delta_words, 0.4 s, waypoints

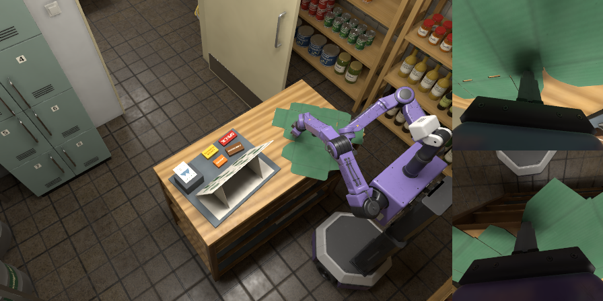R 602 1708 1040, 0 100 1, -73 1 -68, 0. L 375 1705 1171, -11 97 21, -67 8 -74, 0. Base. Camera 2583, -2 85 53, 100 2 0

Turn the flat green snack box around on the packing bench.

R left 25 down 5 near 5 ccw 2 L right 5 away 45 tipaway 11 cw 2 tipleft 6 open 1 B500500500
